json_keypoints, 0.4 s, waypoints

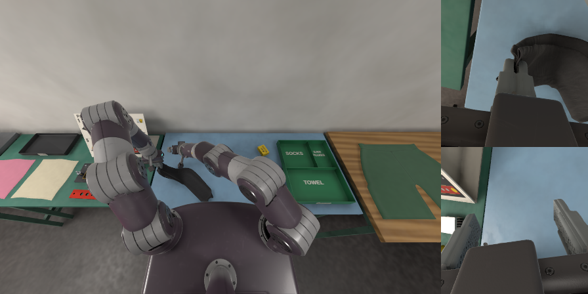R 513 267 111, 50 50 -71, 30 -87 -40, 94. L 398 348 114, 0 0 -100, 14 -99 0, 4. Base. Head 0 56. Camera 14 3 867, 56 0 -83, 0 -100 0
{"right": {"points": [453.1, 207.5, 196.2, 496.0, 316.6, 133.8, 529.9, 217.9, 88.4]}, "left": {"points": [398.4, 349.0, 234.0, 400.1, 336.7, 114.0, 396.8, 360.3, 113.9]}, "base": [0.0, 0.0, 0.000], "head": [0.001, 0.971]}

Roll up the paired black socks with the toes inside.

{"right": {"points": [453.4, 207.6, 196.2, 496.2, 316.7, 133.7, 530.2, 217.9, 88.3]}, "left": {"points": [403.5, 351.3, 256.8, 404.4, 340.1, 136.9, 401.6, 360.2, 136.7]}, "base": [0.7, -0.2, 0.001], "head": [0.002, 0.972]}
